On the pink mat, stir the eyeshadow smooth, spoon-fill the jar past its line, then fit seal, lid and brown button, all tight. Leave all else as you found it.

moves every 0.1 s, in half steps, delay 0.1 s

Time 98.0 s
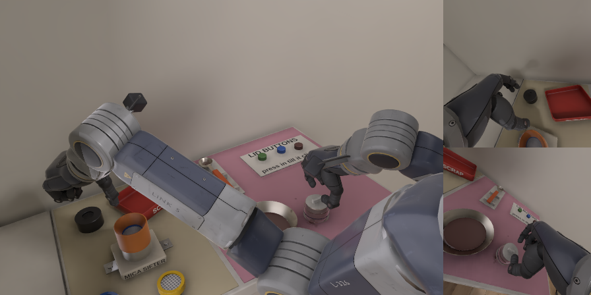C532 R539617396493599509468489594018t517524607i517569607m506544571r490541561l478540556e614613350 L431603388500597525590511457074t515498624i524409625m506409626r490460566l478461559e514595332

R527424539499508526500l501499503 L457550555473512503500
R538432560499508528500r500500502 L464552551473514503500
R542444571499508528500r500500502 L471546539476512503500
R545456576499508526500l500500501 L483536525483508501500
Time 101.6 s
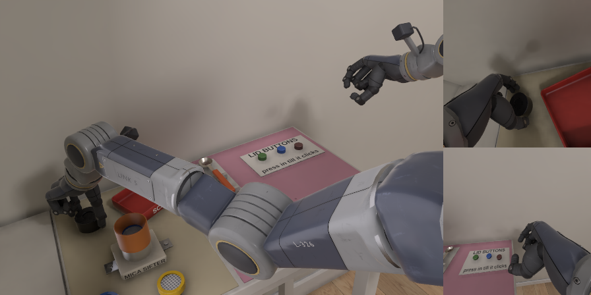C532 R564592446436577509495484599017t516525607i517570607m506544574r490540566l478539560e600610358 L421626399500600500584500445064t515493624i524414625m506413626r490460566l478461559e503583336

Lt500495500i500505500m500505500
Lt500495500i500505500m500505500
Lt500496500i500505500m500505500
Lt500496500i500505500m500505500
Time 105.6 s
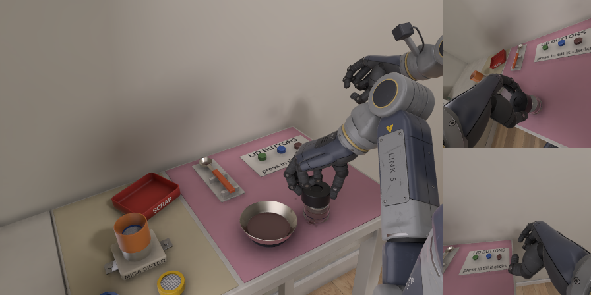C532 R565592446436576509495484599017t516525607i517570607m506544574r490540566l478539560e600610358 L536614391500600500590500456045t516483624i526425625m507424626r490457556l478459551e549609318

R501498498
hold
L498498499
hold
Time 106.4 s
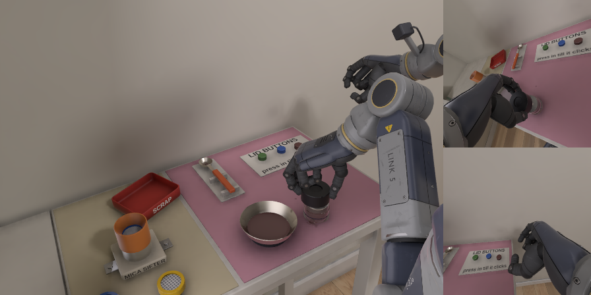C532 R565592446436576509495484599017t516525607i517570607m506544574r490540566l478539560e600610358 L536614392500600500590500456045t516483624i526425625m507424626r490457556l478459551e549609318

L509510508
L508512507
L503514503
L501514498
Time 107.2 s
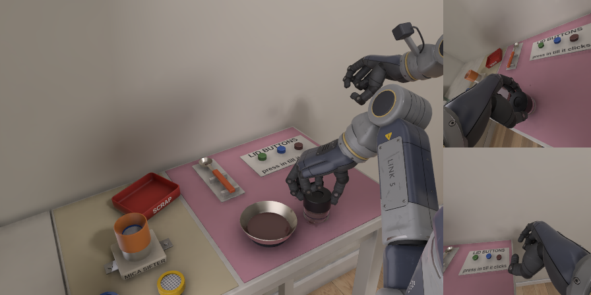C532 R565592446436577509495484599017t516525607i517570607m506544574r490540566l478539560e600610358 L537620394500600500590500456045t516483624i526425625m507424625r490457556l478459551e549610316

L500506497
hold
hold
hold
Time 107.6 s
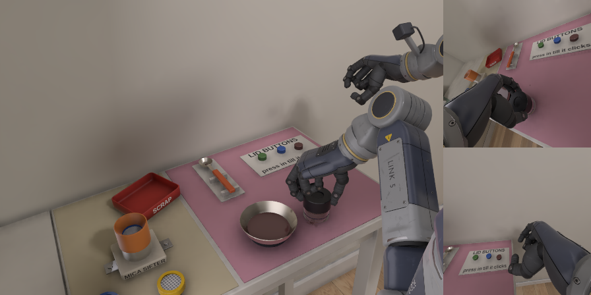C532 R565592446436576509495484599017t516525607i517570607m506544574r490540566l478539560e600610358 L537620394500600500590500456045t516483624i526425625m507424625r490457556l478459551e549610316

hold
L500512497
L500516497499504502500
L500516497499528502500
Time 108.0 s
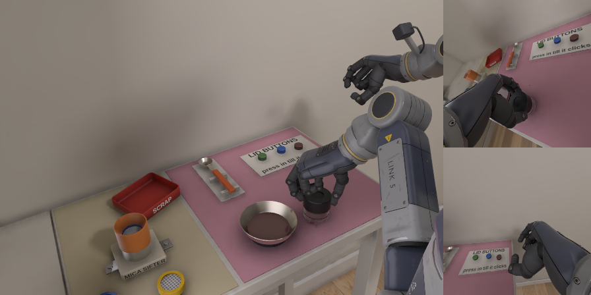C532 R565592446436576509495484599017t516525607i517570607m506544574r490540566l478539560e600610358 L537620394500600501589501455045t516483624i526425625m507424625r490457556l478459551e549610316

L500516497498558499500
L500518497498584499500i495530490m499530487
L500518497497602500500
L500518497497608500500
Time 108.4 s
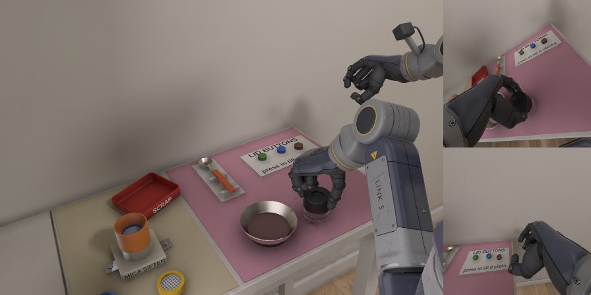C532 R565592446436576509495484599017t516525607i517570607m506544574r490540566l478539560e600610358 L537620394500600500549500413045t515484624i525425625m508424625r490457556l478459551e545613307

L498518496499610502500
L498518496499610502500
L498518496499608502500
L498518496498608499500e482486548
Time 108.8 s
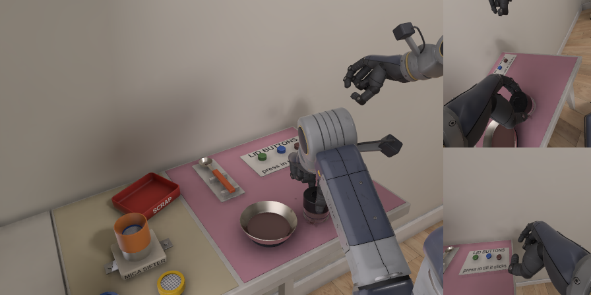C532 R565592446436576509495484599017t516525607i517570607m506544574r490540566l478539560e600610358 L537620394499600500470500405045t515484624i525425625m508424625r490457556l478459551e541612309

L497516497498608499500
L497516497498594499500
L497516497500572500500
L497516497500542500500
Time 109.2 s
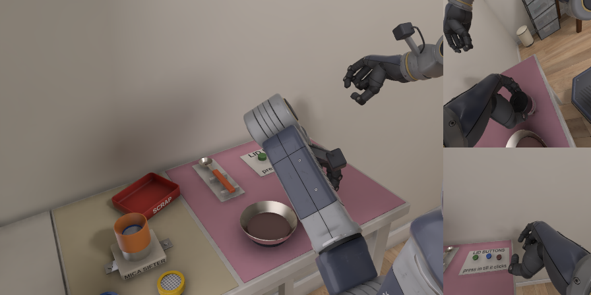C532 R565592446436576509495484599017t516525607i517570607m506544574r490540566l478539560e600610358 L537620394500600501416500446045t516484624i525425625m508424625r490457556l478459551e536607321

hold
hold
hold
hold
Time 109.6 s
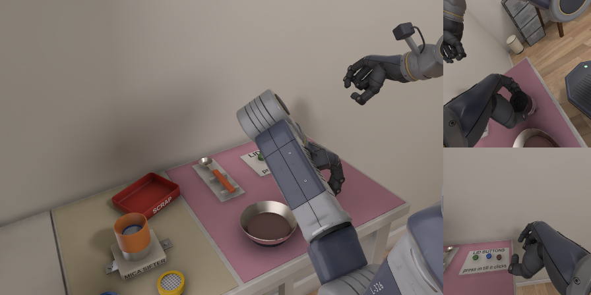C532 R565592446436576509495484599017t516525607i517570607m506544574r490540566l478539560e600610358 L537620394500600501413500451045t516484624i525425625m508424625r490457556l478459551e535606323

L497504497
L497494497499496502500
L497494497500472500500
L501494496501442498500
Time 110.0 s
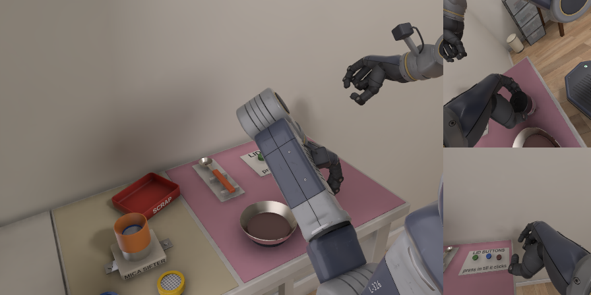C532 R564592446436577509495484599017t516525607i517570607m506544574r490540566l478539560e600610358 L537620394500600500418500443045t515484624i525425625m508424625r490457556l478459551e536607321

L502496494500418500500
L503498497502402501500
L501498498502394501500
L501498498500392500500
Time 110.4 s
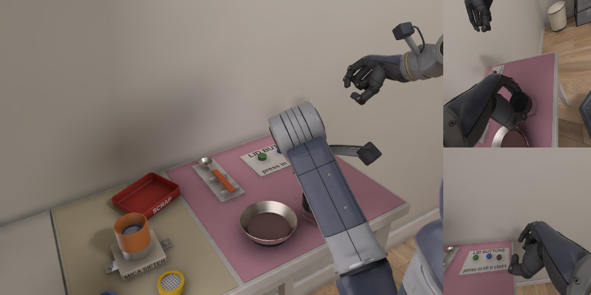C532 R565592446436576509495484599017t516525607i517570607m506544574r490540566l478539560e600610358 L537619394500600500475500403045t515484624i525425625m508424625r490457556l478459551e542612308

L501498498500392500500
L503498500500392500500
L503498500502392501500
L503500500502394501500
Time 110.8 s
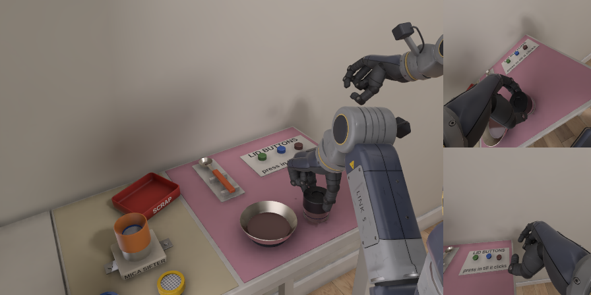C532 R565592446436577509495484599017t516525607i517570607m506544574r490540566l478539560e600610358 L537619394500600500554500416045t515484624i525425625m508424625r490457556l478459551e545612307

L501498498500408500500
L501500498499430502500t508443472m497529488
L501510498499460502500
L501520498500492500500
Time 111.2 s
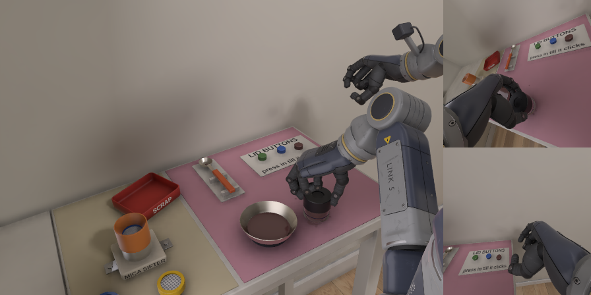C532 R565592446436576509495484599017t516525607i517570607m506544574r490540566l478539560e600610358 L537620394499600501590501456045t515484624i525425625m506424625r490457556l478459551e549610316

L500516497498528499500
L500516497497558500500
L500518497497584500500
L500518497497602500500
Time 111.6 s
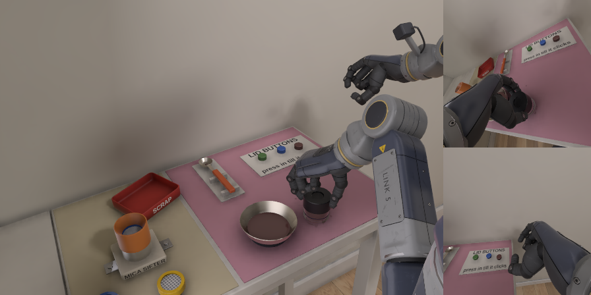C532 R565592446436576509495484599017t516525607i517570607m506544574r490540566l478539560e600610358 L537620394500600500558500419045t517484624i524425625m506424625r490457556l478459551e546612309

L500518497497608500500
L498518496499610502500
L498518496500610500500
L498518496498610499500e488494532
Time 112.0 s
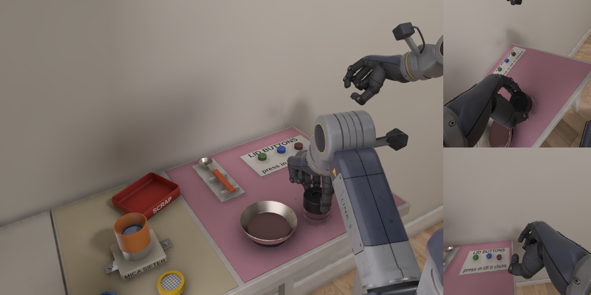C532 R565592446436576509495484599017t516525607i517570607m506544574r490540566l478539560e600610358 L537620394500600500481500402045t518484624i524425625m506425625r490457556l478459551e543613306

L498516496500612500500
L500516497500608500500
L497516497500594500500
L497514497500574500500
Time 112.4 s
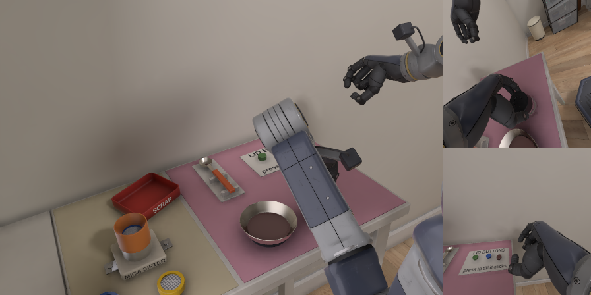C532 R565592446436576509495484599017t516525607i517570607m506544574r490540566l478539560e600610358 L537620394499600500423500436045t519484624i524425625m506425625r490457556l478459551e537608319

L497504497500542500500
L498494496500510500500
L498494496501474498500
L500494497501444498500
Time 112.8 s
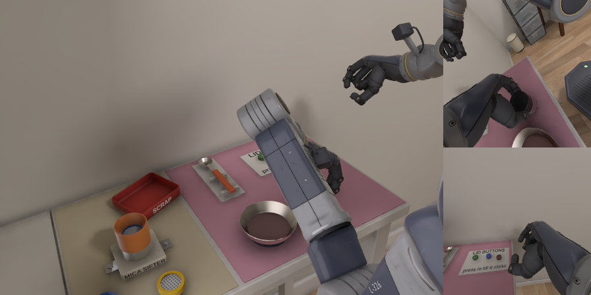C532 R564592446436577509495484599017t516525607i517570607m506544574r490540566l478539560e600610358 L537620394500600500418500442045t520484624i524424625m506425625r490457556l478459551e536608321

L501496496500418500500
L503498497502402501500
L503498497502394501500
L501498498500392500500
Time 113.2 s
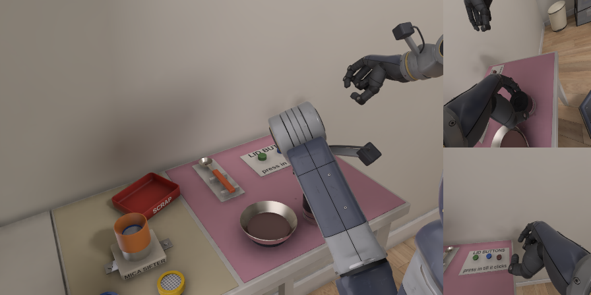C532 R565592446436576509495484599017t516525607i517570607m506544574r490540566l478539560e600610358 L537620393500600499486499401045t520484624i524424625m506425625r490457556l478459551e542612308

L501498498500392500500
L503498500502392501500
L503498500502392501500
L501498498502396501500
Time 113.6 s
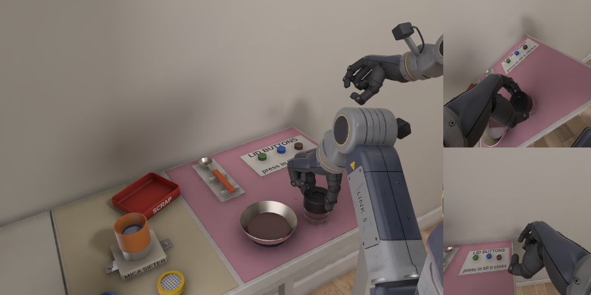C532 R565592446436577509495484599017t516525607i517570607m506544574r490540566l478539560e600610358 L537620394500600500555500416045t520484624i524425625m506425625r490457556l478459551e545613307

L501498498500410500500
L503500500500428500500e525484548
L500510500499458502500
L500520497500492500500
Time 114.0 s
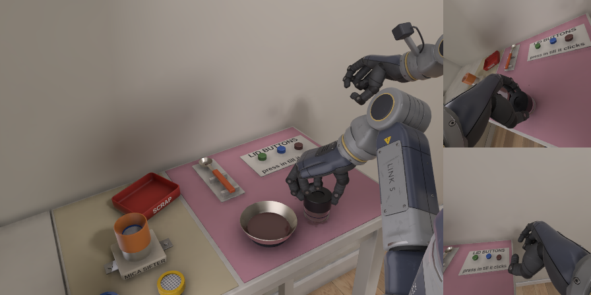C532 R565592446436576509495484599017t516525607i517570607m506544574r490540566l478539560e600610358 L537620394500600500590501456045t519484624i524425625m506425625r490457556l478459551e550610316

L500516497498528499500
L498516496497558500500
L498516496497584500500
L498518496497602500500
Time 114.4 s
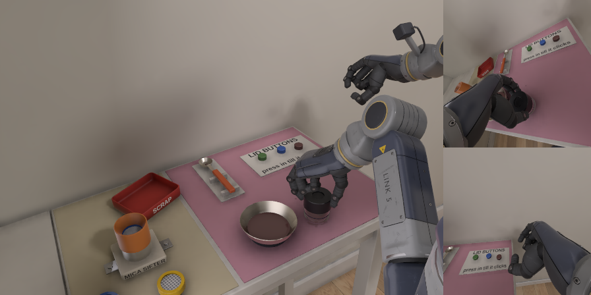C532 R565592446436576509495484599017t516525607i517570607m506544574r490540566l478539560e600610358 L537621394500600501566500425045t519484624i524425625m506425625r490457556l478459551e547612309

L500518494499610502500
L500518494499610502500
L498518496499610502500
L497516495499610502500
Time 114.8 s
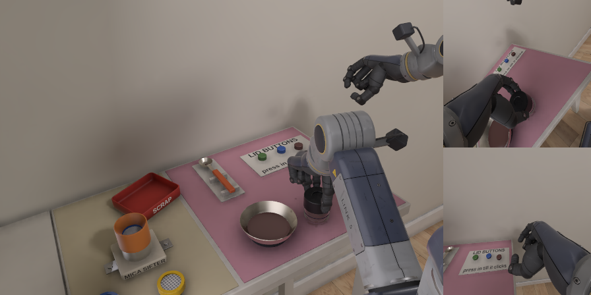C532 R565592446436576509495484599017t516525607i517570607m506544574r490540566l478539560e600610358 L537621394500600500490500400044t520484624i524424625m506425625r490457556l478459551e543613306

L497516495500610500500
L497516495498608499500
L497516495498594499500
L497516495500574500500
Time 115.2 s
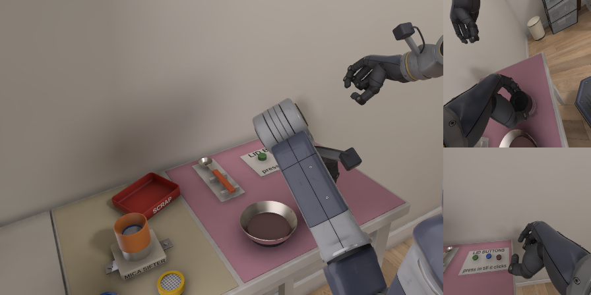C532 R565592446436576509495484599017t516525607i517570607m506544574r490540566l478539560e600610358 L537621394500600500424500436044t520484624i524424625m506425625r490457556l478459551e537608319

L497516495500542500500
hold
L495514493500504500500
hold
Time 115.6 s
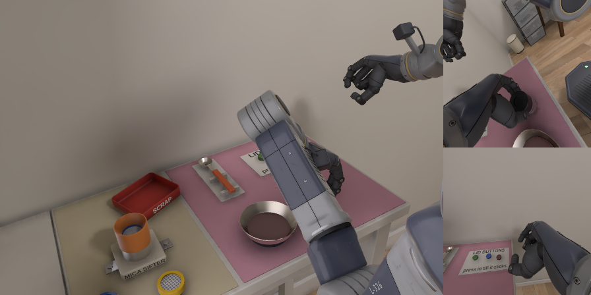C532 R565592446436576509495484599017t516525607i517570607m506544574r490540566l478539560e600610358 L537621394500600500413500451044t520483624i524424625m506424625r490457556l478459551e535607322

hold
hold
L495504493
L495494493500496500500
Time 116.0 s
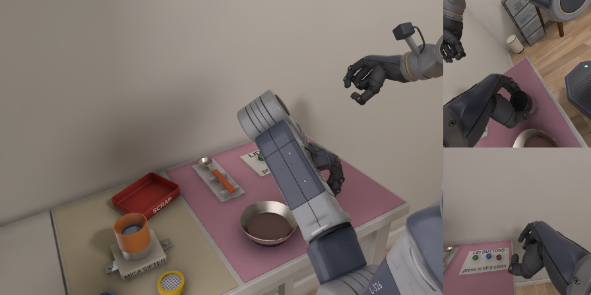C532 R565592446436576509495484599017t516525607i517570607m506544574r490540566l478539560e600610358 L537621394500600500413500451044t520484624i524424625m506424625r490457556l478459551e534607323

L497494497500472500500e516508485
L500494497500444500500
L504496495502418501500
L503498497502400501500
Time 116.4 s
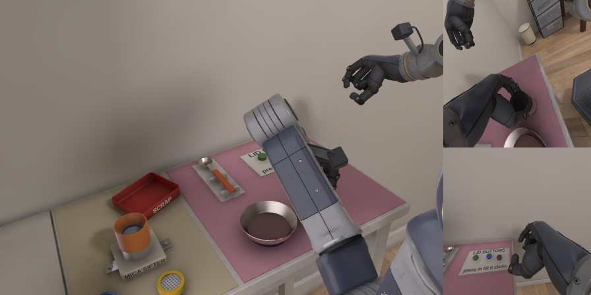C532 R565592446436577509495484599017t516525607i517570607m506544574r490540566l478539560e600610358 L537620394499600499439499421044t520484624i524424625m506425625r490457556l478459551e539610315

L503498497501394498500
L501498498503394500500
L501498498502394501500
L503498500500392500500
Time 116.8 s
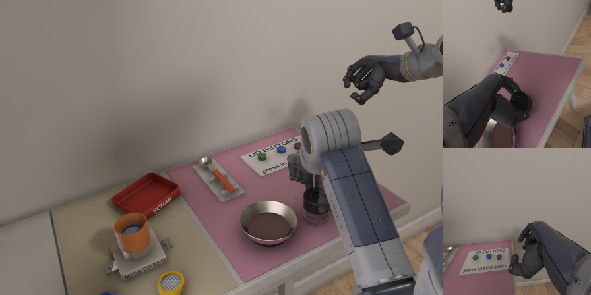C532 R565592446436577509495484599017t516525607i517570607m506544574r490540566l478539560e600610358 L537620393500600500516500401044t520484624i524424625m506425625r490457556l478459551e544613305

L503498500500392500500
L502498501500394500500
L500498500500408500500
L501500498499428502500
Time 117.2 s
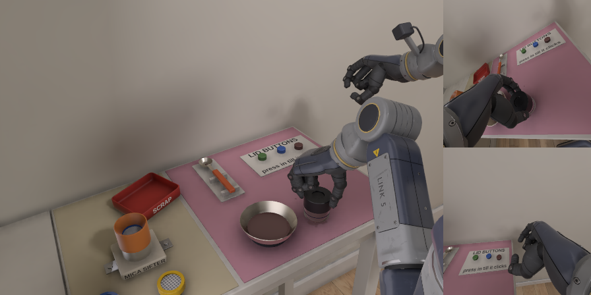C532 R565592446436577509495484599017t516525607i517570607m506544574r490540566l478539560e600610358 L537620394500600501584500446044t520484624i524424625m506425625r490457556l478459551e548611312

L501510498499460502500
L500520497500492500500
L498516496500528500500
L498516496497558500500
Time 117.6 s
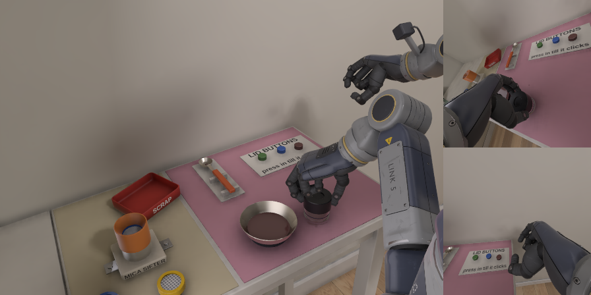C532 R565592446436576509495484599017t516525607i517570607m506544574r490540566l478539560e600610358 L537621394500600501582501443044t520484624i524424625m506425625r490457556l478459551e548611313

L498516496497584500500
L498516496497602500500
L500516494497608500500
L500518494499610502500
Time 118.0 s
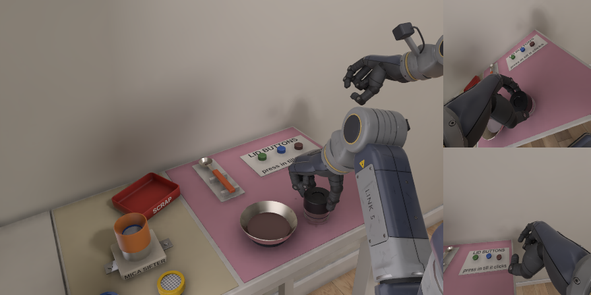C532 R565592446436576509495484599017t516525607i517570607m506544574r490540566l478539560e600610358 L537621394501600500531500405044t520483624i524424625m506424625r490457556l478459551e545613305

L500518494499610502500
L500516494499610502500e488494532
L497516495498610499500
L497516495498608499500
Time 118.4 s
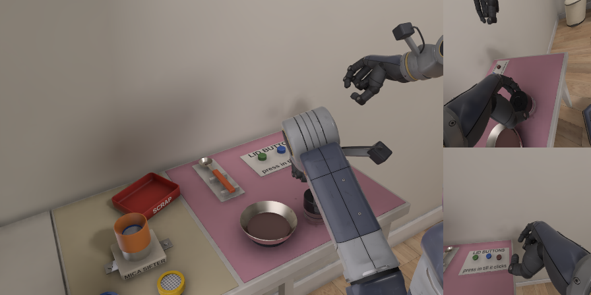C532 R565592446436576509495484599017t516525607i517570607m506544574r490540566l478539560e600610358 L537621394500600500451500413044t520483624i524424625m506424625r490457556l478459551e541611312

L497516495500594500500
L497516495500574500500
L497514495500542500500
hold
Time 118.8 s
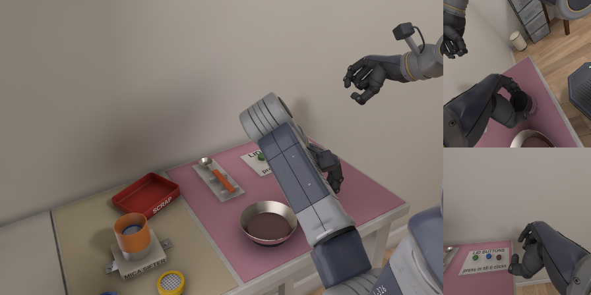C532 R565592446436576509495484599017t516525607i517570607m506544574r490540566l478539560e600610358 L537621395500600501414500450044t520483624i524424625m506424625r490457556l478459551e535607322

L495514493498504499500
hold
hold
hold
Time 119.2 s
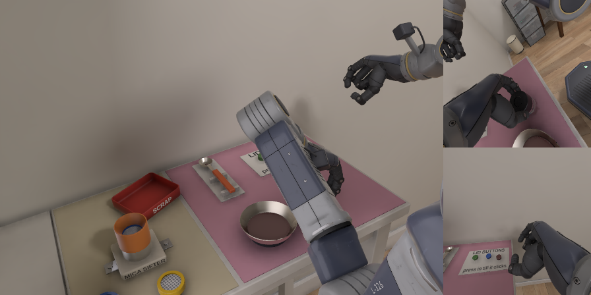C532 R565592446436576509495484599017t516525607i517570607m506544574r490540566l478539560e600610358 L537621394500600500413500451044t520483624i524424625m506424625r490457556l478459551e535607323

Rt501499501i500501503
Rt501494508i498508511
Rt502481516i498521517
Rt502471515i499528513
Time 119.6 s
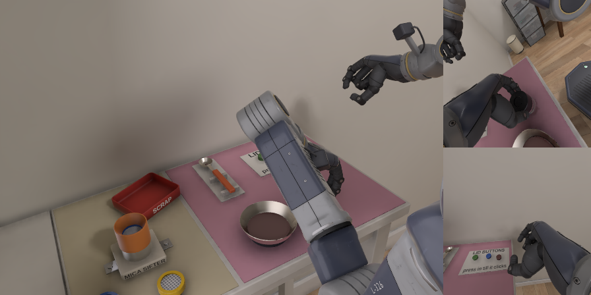C532 R565592446436576509495484599037t518513619i514586623m506544574r490540566l478539560e600610358 L537621394500600500413500451044t520483624i524424625m506424625r490457556l478459551e535607323

Rt500472508i501522505
Rt498481501i501514499
Rt496491499
hold
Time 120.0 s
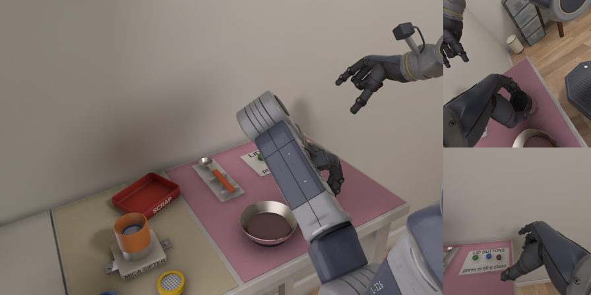C532 R565592446436576509495484599071t516489623i515605624m506544574r490540566l478539560e600610358 L537621394500600500413500451044t520483624i524424625m506424625r490457556l478459551e535607323

hold
hold
R494500489495492503500t500511502i500488502 L497502495
R489500480489484506500t500513502i499487502 L497484495500498500500
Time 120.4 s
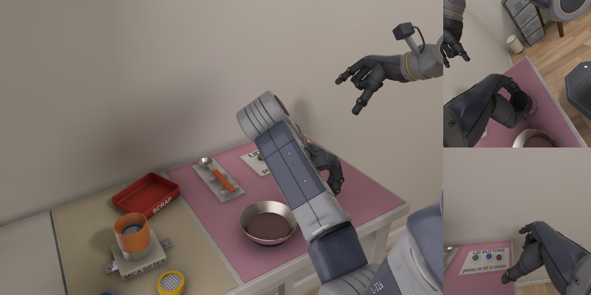C532 R564592445435576504491487599063t515493624i515599625m506544574r490540566l478539560e599610359 L537621394500600499413500450044t520484624i524424625m506425625r490457556l478459551e535607323

R484502467485476508500t500519503i500481503m500500499r500500499l500500499 L498450496502488501500
R481504457482472511500t500501500i500498500m500499500r499500500l501500500 L500416497502476501500
R481506452483472514500t500500499i500499499r500500501 L503404497500470500500
R480510450481472515500m500500501r500500501 L501410498500464500500
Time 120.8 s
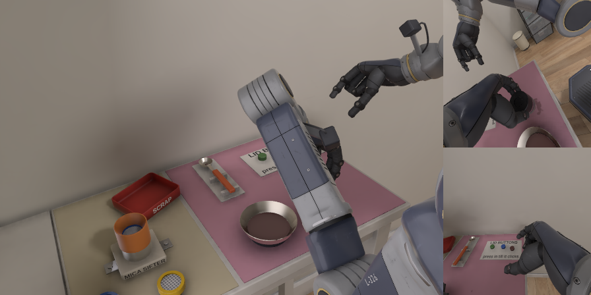C532 R560593436430570484474496597051t515501625i515591626m506543574r490540566l479539559e598610361 L537606394500600500422500437044t520484624i524424625m506425625r490457556l478459551e534604327

R477514448480472517500t500501499i500499499 L501446498500440500500
R475516446481472518500t500503500i500499500e517506483 L501484498500414500500e533520471
R474520445482474521500t501522500i502477499m500500498r500500498l500500499e529508475 L501498496500400500500e540524460
R474520445483476522500t500502500i500499500m499500500r500500499l500499500e545512473 L501500496500394500500
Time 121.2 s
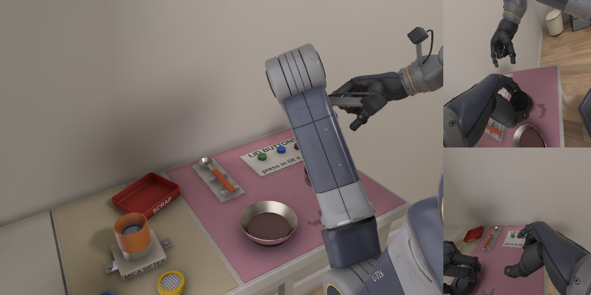C532 R554596424427555460455505589043t515507625i515585626m506544574r490540566l479539559e603611357 L537599394500600499471499404044t520484624i524424625m506425625r490457556l478459551e540606324

R475522446483476522500e556512472 L503500497502392501500
R477524448483478525500i499512500m500500501r500500501l500500501e546506471 L503500500502392501500
R478524452482480527500e506498466 L503500500500396500500
R477526453482480527500 L501500498500406500500
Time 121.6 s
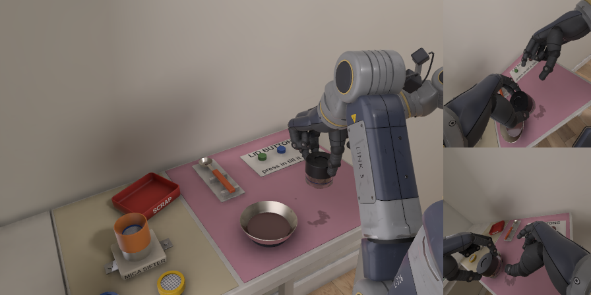C532 R549600412427534441439506579047t515504624i515589625m506544574r490540566l479539560e610612351 L537599394501600500550500413044t520484624i524424625m506425625r490457556l478459551e546608322

R477528456484482528500 L500498500500442503500
R482528460484484528500
R487524470486488525500
R490518475490490518500
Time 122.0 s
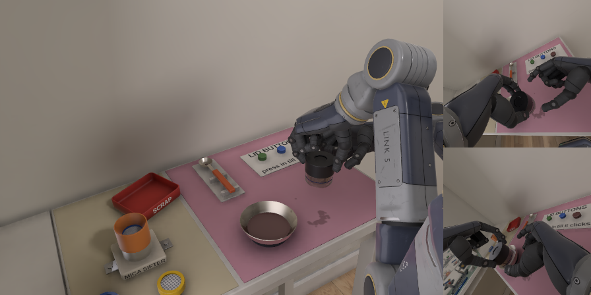C532 R544605403430511430429501571047t515504624i515589625m506544574r490540566l479539560e602609345 L537599394499600500570501429044t520484624i524424625m506425625r490457556l478459551e548606325

R484510476495494509500
R477506472
R474502469
R474500469
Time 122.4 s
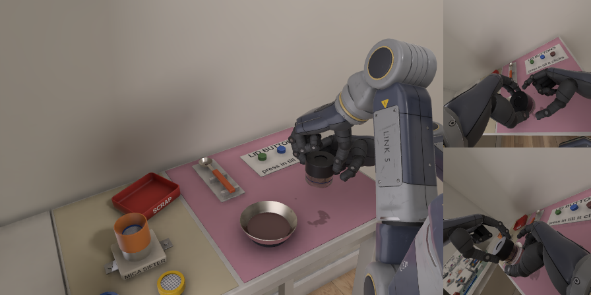C532 R540607398431506428428500569047t515504624i515589625m506544574r490540566l479539560e598607340 L537599394499600500570500429044t520484624i524424625m506425625r490457556l478459551e548606325

R478502476
R486502483
R494500489
hold
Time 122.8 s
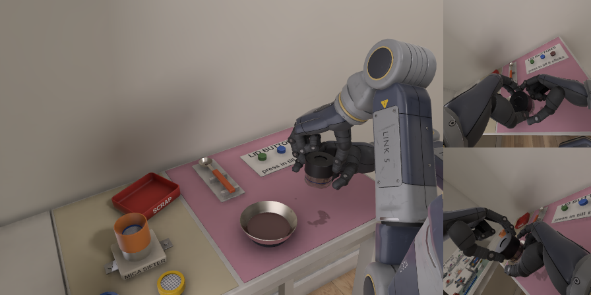C532 R536608394431507428428500569047t515504624i515589625m506544574r490540566l479539560e596604336 L537599394499600500570500429044t519484624i524424625m506424625r490457556l478459551e548606325

hold
L501498498501500498500
Rt500505500i500495500
hold
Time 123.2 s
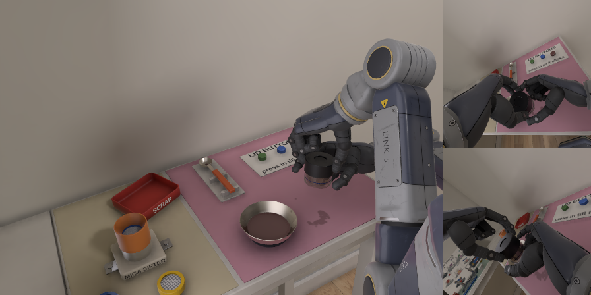C532 R536608394431507428428500569046t515505624i515588625m506544574r490540566l479539560e596604336 L537599394500600500570500429044t519484624i524424625m506424625r490457556l478459551e548606325

Rt500505500i500495500
Rt500504500i500495500
Rt500504500i500495500
Rt500504500i500495500
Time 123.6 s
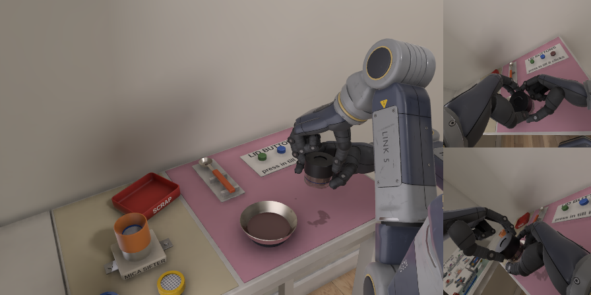C532 R536608394431507428428500569036t515511624i515581625m506544574r490540566l479539560e596604336 L537599394500600500570500429044t519484624i524424625m506424625r490457556l478459551e548606325

Rt500504500i500495500
Ri500495500
Rt500499500i500495500
Rt500498500i500495500
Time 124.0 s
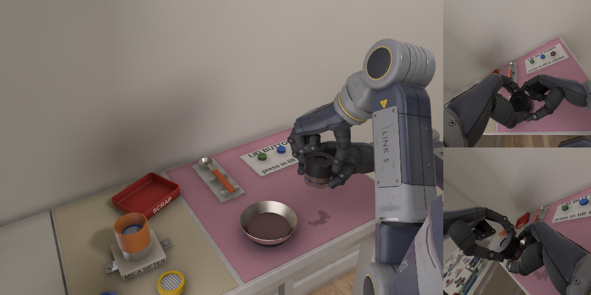C532 R536608394431507428428500569032t515512624i515575625m506544574r490540566l479539560e596604336 L537599394500600500570500429044t519484624i524424625m506424625r490457556l478459551e548606325

Ri500495500
Rt500501500i500499500
Rt502526496i503477494m500500499r500500498l500500498
Rt504547485i507458481m500500497r500500497l501500497
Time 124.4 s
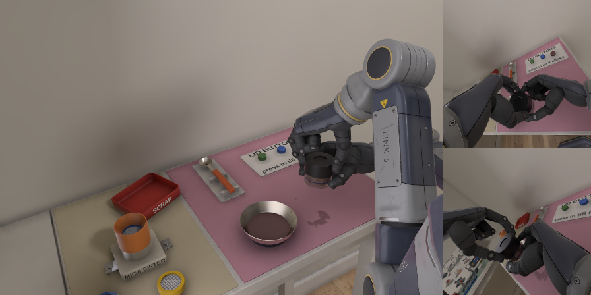C532 R536608394431507428428500569028t515514624i516571625m506544573r490540565l479539559e596604336 L537599394500600500570500429044t519484624i524424625m506424625r490457556l478459551e548606325

Rt506557474i509449469m500500497 L503500500500508500500
Rt506556475m500500497r500500497l501501497 L501500498500540500500
Rt507557473i511448468m500500497r500500497 L501500498500574500500t506444472
Rt507554474m500500497l500500498 L501500496500588500500
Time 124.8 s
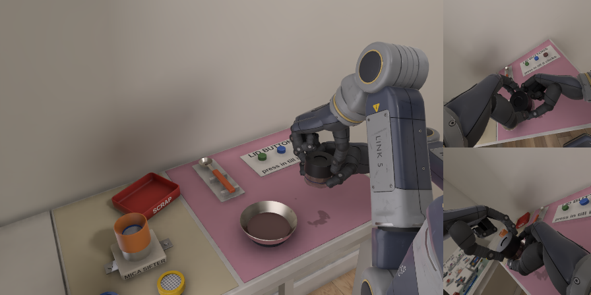C532 R536608394431507428427500569025t515518624i515574624m506544568r490540562l479540556e596604336 L537599394499600499547500412044t519483624i524424625m506424625r490457556l478459551e546608322

Rt507552475m500500497r500500497l500500498 L501500496501588498500
L503500497501580498500
Ri511443468m500500497r500501497l500501498 L505500497498574499500
L505500497498572499500
